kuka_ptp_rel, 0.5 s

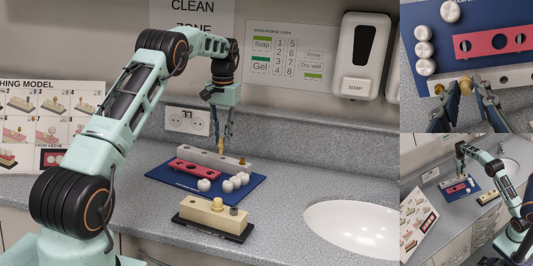R joints 7 50 1 54 -1 72 0, 691 -81 127, 7 -2 -100, 11 99 -1, 23. Torso joints 355. Base. Camera -515 -394 639, 88 28 -37, 32 -95 4

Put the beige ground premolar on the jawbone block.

PTP_REL {A1 2.08, A2 -22.88, A3 -0.14, A4 36.37, A5 0.47, A6 -13.48, A7 -1.87}
GRIP(0.1)
